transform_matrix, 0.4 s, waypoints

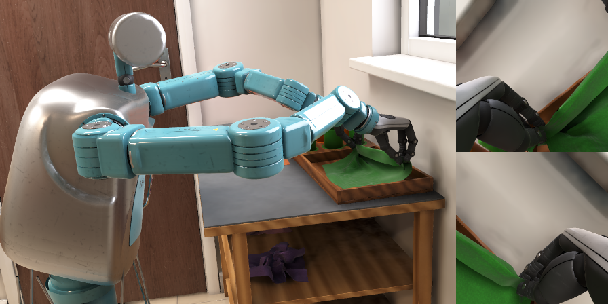R 809 -95 76, 34 7 -94, 92 18 35, 0, tips 16 38 124, 21 50 125, 6 50 125. L 755 90 69, 33 7 -94, -92 -18 -34, 0, tips 15 -39 124, 21 -53 126, 2 -49 124. Base. Camera 359 -1169 442, 4 96 -28, 99 -7 -9
right matrix: -0.192 0.919 0.344 0.809 0.981 0.180 0.067 -0.095 -0.001 0.350 -0.937 0.076; gripper: 0.000; thumb: 0.016 0.038 0.124; index: 0.021 0.050 0.125; middle: 0.006 0.050 0.125
left matrix: 0.194 -0.922 0.335 0.755 -0.981 -0.181 0.067 0.090 -0.001 -0.342 -0.940 0.069; gripper: 0.000; thumb: 0.015 -0.039 0.124; index: 0.021 -0.053 0.126; middle: 0.002 -0.049 0.124
base: 0.000 0.000 0.000

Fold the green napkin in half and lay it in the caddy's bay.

right matrix: -0.175 0.936 0.304 0.796 0.985 0.168 0.050 -0.097 -0.004 0.308 -0.951 0.075; thumb: 0.019 0.070 0.108; index: 0.019 0.027 0.114; middle: 0.005 0.040 0.119
left matrix: 0.176 -0.939 0.296 0.749 -0.984 -0.168 0.055 0.089 -0.002 -0.301 -0.954 0.068; thumb: 0.020 -0.071 0.107; index: 0.019 -0.030 0.114; middle: 0.005 -0.040 0.119
